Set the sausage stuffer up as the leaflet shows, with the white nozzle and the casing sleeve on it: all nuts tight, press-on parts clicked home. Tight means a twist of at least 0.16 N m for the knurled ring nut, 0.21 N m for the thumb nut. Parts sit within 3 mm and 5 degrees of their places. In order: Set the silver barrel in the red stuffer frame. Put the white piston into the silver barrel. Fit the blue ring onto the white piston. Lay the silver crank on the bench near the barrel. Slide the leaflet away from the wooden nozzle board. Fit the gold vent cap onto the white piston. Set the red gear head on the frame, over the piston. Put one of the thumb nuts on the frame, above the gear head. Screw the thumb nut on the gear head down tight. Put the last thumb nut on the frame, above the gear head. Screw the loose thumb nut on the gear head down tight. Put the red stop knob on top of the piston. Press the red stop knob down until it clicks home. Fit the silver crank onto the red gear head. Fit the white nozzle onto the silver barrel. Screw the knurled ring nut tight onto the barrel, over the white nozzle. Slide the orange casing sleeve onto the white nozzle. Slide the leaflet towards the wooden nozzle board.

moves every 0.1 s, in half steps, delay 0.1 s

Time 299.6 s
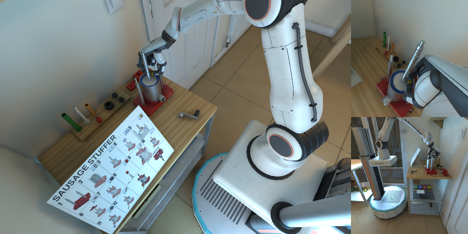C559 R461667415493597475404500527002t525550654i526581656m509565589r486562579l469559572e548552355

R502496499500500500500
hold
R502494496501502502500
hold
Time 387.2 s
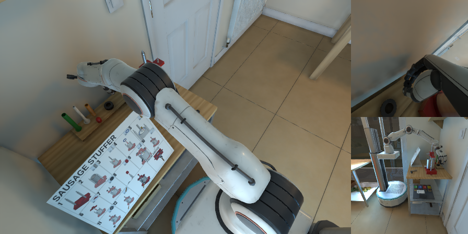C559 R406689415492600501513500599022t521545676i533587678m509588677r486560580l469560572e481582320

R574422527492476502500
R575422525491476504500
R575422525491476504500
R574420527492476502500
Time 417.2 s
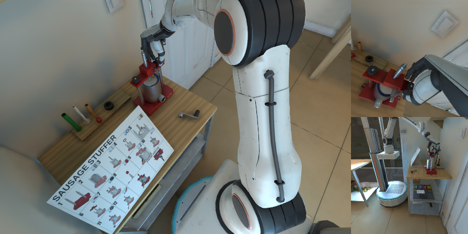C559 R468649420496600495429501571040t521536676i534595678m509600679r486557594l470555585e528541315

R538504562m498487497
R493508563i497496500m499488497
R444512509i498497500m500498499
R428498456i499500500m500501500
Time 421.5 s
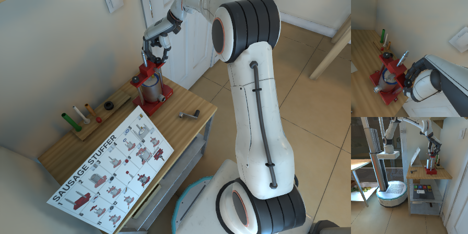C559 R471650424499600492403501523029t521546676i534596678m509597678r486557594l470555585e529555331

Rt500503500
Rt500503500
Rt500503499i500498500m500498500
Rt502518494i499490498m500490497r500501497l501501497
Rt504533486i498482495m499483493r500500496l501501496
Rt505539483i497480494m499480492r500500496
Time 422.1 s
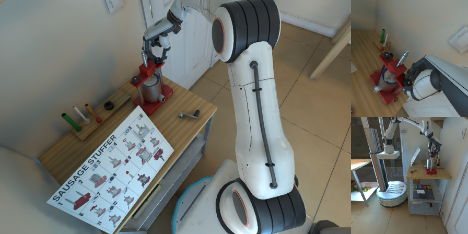C559 R471650424499600492403501523023t521550676i534593678m509595678r486557592l470556583e529555331

Rr500500496l501501496
Rt505538483i497480494m500480493r499500496
Rr499500496l500501497
Rr500501496l500500497
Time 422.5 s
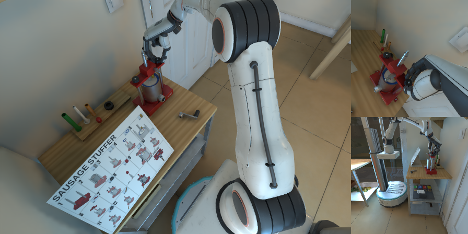C559 R471650424499600492403501523021t521551676i534592678m508594677r486557587l470557578e529555331

Rr500501496l500501497
hold
Rr500501497l500501497
R499498497500504500500
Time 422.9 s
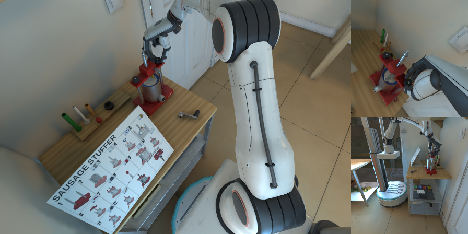C559 R471650424499600492403501523021t521551676i534592678m509594677r486558583l469558575e529555331

R500498496500514500500r499502498l500501498
R500500496500522500500
R500500496501524498500
R500500496501526498500t508539483i497482494m499480492r500502499
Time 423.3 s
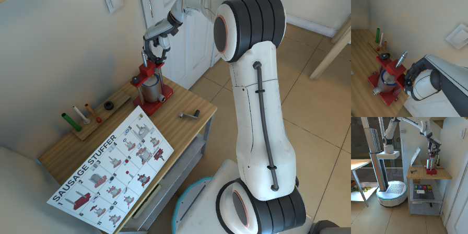C559 R470650424498600492405500531021t519551676i534591678m509595678r486559580l469559573e529552329

R500500496501526498500
R501500498500526500500
R501500498500526500500
R501500498501524498500t512539482i497484494m499478491
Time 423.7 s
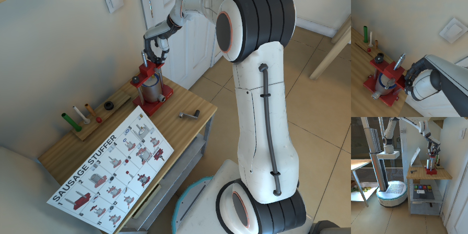C559 R470650423496600493414500550021t517551676i534590677m509596678r486561580l469559572e529548324

R501500498501518498500
R502500501499512497500
R502500501498510499500
R503500502500510500500
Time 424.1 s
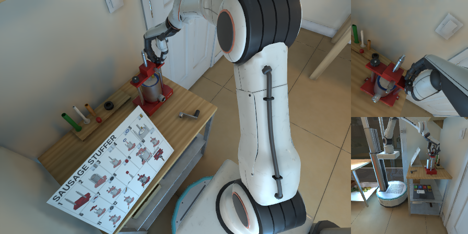C559 R470650423496600493420501559020t517551675i534588677m509596677r486561580l469559572e529545321

R501498498500498500500t513539482i497487495
hold
hold
Rt513538482i496485495
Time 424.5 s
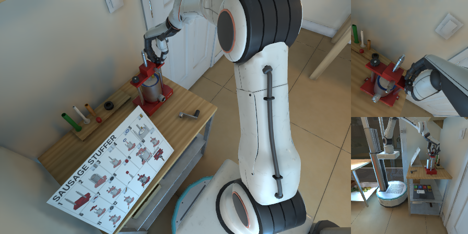C559 R470650423496600494419500559019t518552675i535589677m508596677r486561580l469559572e529545321

hold
R500498500500504500500
R500498500500512500500t513538483
R498498499500522500500
R498498499500528500500
R498498499500530500500t514539482
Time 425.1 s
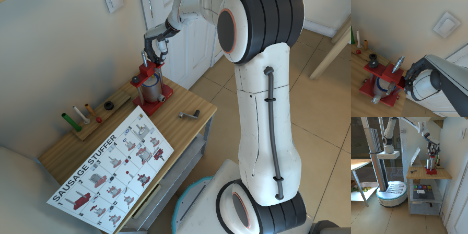C559 R470650423495600494422500563020t518551675i534588677m508596677r486561580l469559572e529544319

R500498500500520500500
R502498501501510498500
Rt503534485m500475491
Rt491518492i498488496m500480493
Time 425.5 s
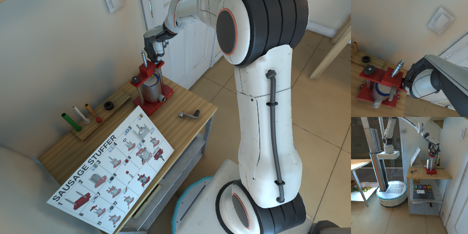C559 R468650422494600495433500574000t536570669i533584676m508594677r486561580l469559572e528542316

R504498498500500500500t491518491
Rt491519491i498486496m499479492
Rt492520490i498486495
R505500499i498485495m500479491
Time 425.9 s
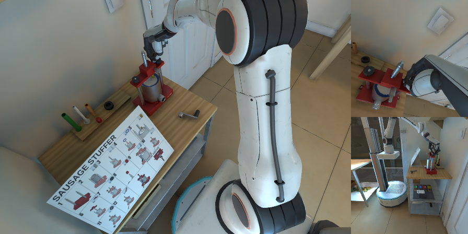C559 R468650422494600495434500575000t535571669i532585676m508593678r486561580l469559572e528542316

Rm500479491
Ri498484494
Rt492519490
R509502496t494515491i499486495m500481491
R514504496t490498499i500495498m500489495r500498503l501499502
R515504497499500497500t487475505i501507501m501499498r500498505l500498506
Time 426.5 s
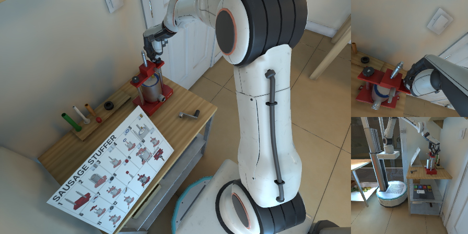C559 R468649423494600495434500575000t535572669i533586676m508591678r486561580l469559572e528542316

Rt486463508i501512503m501505500r500498509l501497511
R514502496t484459509i501511502r500498506
Rt484463507m500503500r500499503l501499505
Rt496490501i500501500r500500503
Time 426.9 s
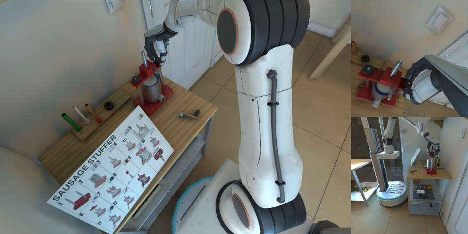C559 R470650423495600495434500575041t521535676i534597679m509598678r486558589l469556583e528542316

Rt501503500r500500503l501499501
Rt503508500i500499500m500499500r500500503
Rr500500503
R502498492500498500500t501503500r500500502
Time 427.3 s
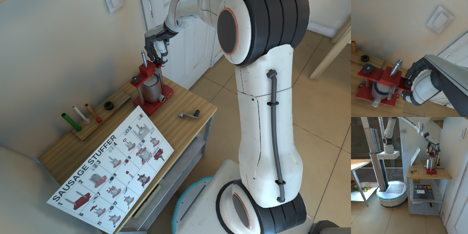C559 R470650423495600495434501575043t520533676i534598679m509597678r486558592l470555584e528542316

R507494476498492499500i500499499m499499500
R518492481498490499500
R544496516t500501500m500493499
R548498549i499496500m501489498
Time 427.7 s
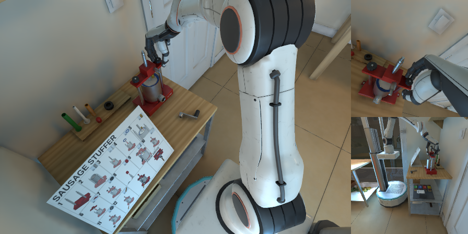C559 R472649421495600494430501572046t521536677i535601679m508605680r486558593l470555585e529541315

R511500560i497491499m500489497
R463500536500500500500i497488498m500498499
R429498482i500497499m500502500
R443496443i500501500
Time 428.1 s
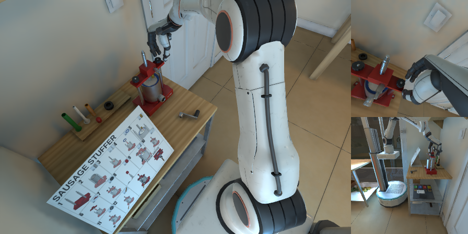C559 R470649430495600493430502571036t521537677i533594678m509594677r486558593l470555585e529547323

R495494432
R546494460t506505500
R574496515t501501500
R561502554i501501500m499491498
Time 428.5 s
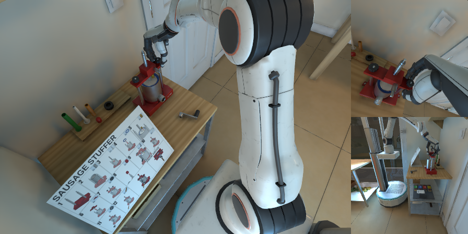C559 R471648420495600495429500571044t522537677i534597678m510607680r486558593l470555585e529541315

R514506566i498495499m499487497
R464506537i497489499m500497500
R429498482i499497500m500501500
R445494443i501500500
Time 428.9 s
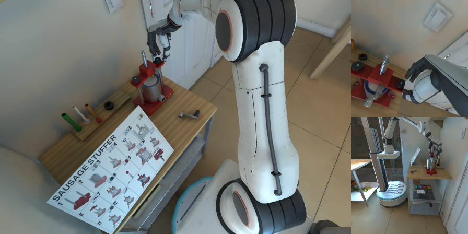C559 R470650430495600493430502571037t521537677i533595678m509595678r486558593l470555585e529547323

R497492433i501501500
R545494462t505506499i500501500
R575498514t501501500
R562502552m500492498
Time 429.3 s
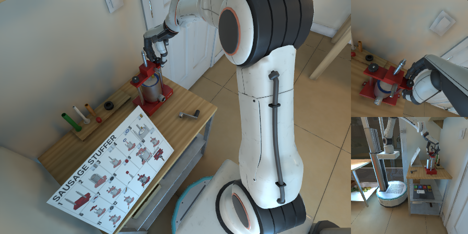C559 R471648421495600495429500571043t522537676i534597678m510607680r486558593l470555585e529541315

R515504565m500488497
R463504539i497489498m500497500
R429498482m500500501
R444496442i501500500
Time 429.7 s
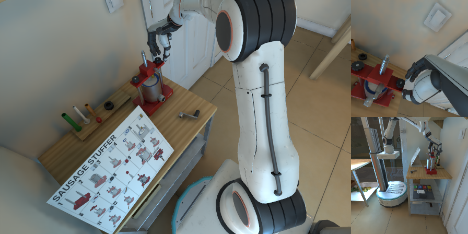C559 R470650430495600493430502571038t521536677i533595678m509595678r486558594l470555585e529547323

R498492432i501501501m500501500
R545494459t505506499
R572496516t501502500
R561502554m499491498
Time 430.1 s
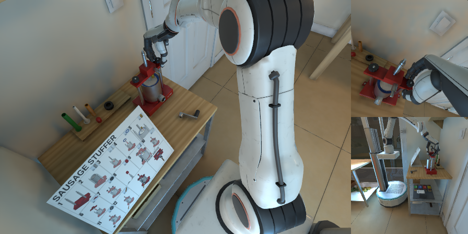C559 R471649420495600495429500571044t522537677i534596679m510607681r486558593l470555585e529541315

R516504567t499500500m499487496
R464502537i496489498m500497499
R429498482i499497499m500501500
R439496450503494499500i500500499
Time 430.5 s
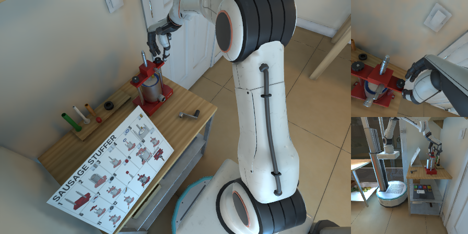C559 R470650430495600493430502571037t521537677i533595678m509595677r486558594l470555585e529547323

R474496462502474501500t505502500
R504498489499458502500t508507499i500501500
R524502502499450502500t504505499
R527500502499450502500t502504499
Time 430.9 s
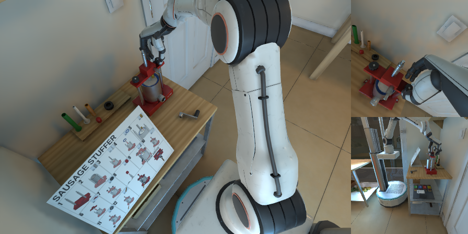C559 R466650424498600493416502554039t523536677i534596678m509596678r486558594l470555585e527547322

R525498501498452503500t500503500
R522498501498458503500t498500500
R512500500497476501500t497498500
R505498499t498498500
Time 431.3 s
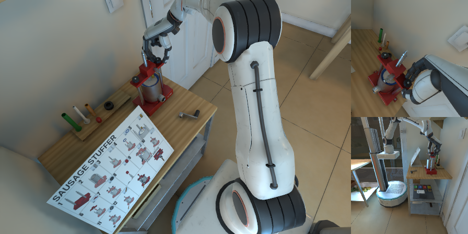C559 R471650425499600493403501524037t523538676i533596678m509596678r486558594l470555585e529554330

hold
hold
Rt500503500i500501500m500496500
Rt500504500m500495500
Rm500499500
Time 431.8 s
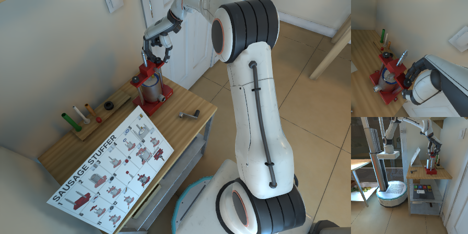C559 R471650425499600492403501523038t522538676i534597678m509596678r486558594l470555585e529555332

Rt500503500m500500499
Rt500503500
hold
Rt499502500
Rt499502500m500500501
Rm500500501
Rt500502500m499500500
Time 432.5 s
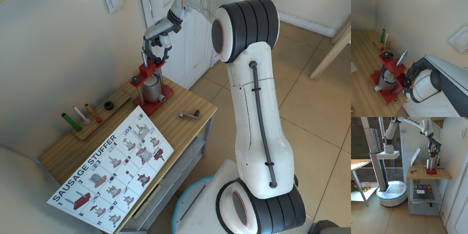C559 R471650425499600492403501523032t521544676i534598678m509596678r486558594l470555585e529555332

Rt500502501m500500499
hold
Rt500503500
Rt500505500m500501501
hold
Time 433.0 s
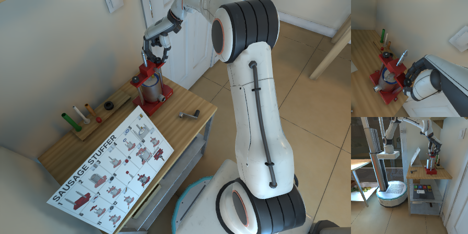C559 R471650425499600492403501523030t521547677i534598678m509597677r486558594l470555585e529555332

Rt500504500
Rt500504498i500498499m500498499
Rt502519493i499490498m500490497r500500497l500501497
Rt504533486i498482496m499483494r500500496l501500496
Rt505540482i497479495m499480493r500500496l501501496
